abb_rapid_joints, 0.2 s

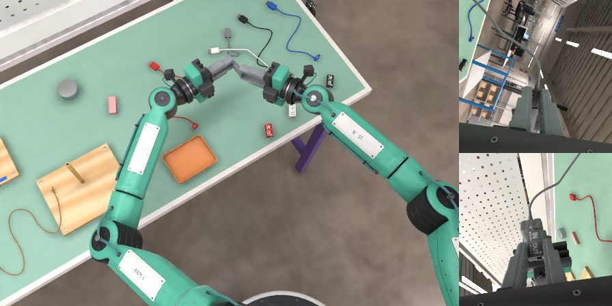R joints 75 -13 -82 44 -50 19 34, 721 358 1055, 28 94 -22, -15 -18 -97, 19. L joints 31 51 -22 79 141 -37 21, 745 405 1046, 74 -67 4, 14 21 97, 10. Torso joints 666. Camera 87 295 2162, 34 4 -94, 22 -97 4
T_ROB_R: MoveAbsJ [74.9,-13.2,-82.3,44.4,-49.9,18.8,34.4], vmax, fine, tool0;
T_ROB_R: g_MoveTo 19.0;
T_ROB_L: MoveAbsJ [30.5,51.1,-22.4,78.9,140.8,-37.1,20.9], vmax, fine, tool0;
T_ROB_L: g_MoveTo 9.8;
Set_torso [665.8];

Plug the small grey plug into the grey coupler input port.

T_ROB_R: MoveAbsJ [74.8,-13.1,-82.1,44.7,-49.8,19.2,34.1], vmax, fine, tool0;
T_ROB_R: g_MoveTo 0.0;
T_ROB_L: MoveAbsJ [30.4,51.1,-22.4,79.0,140.7,-36.6,21.0], vmax, fine, tool0;
T_ROB_L: g_MoveTo 0.0;
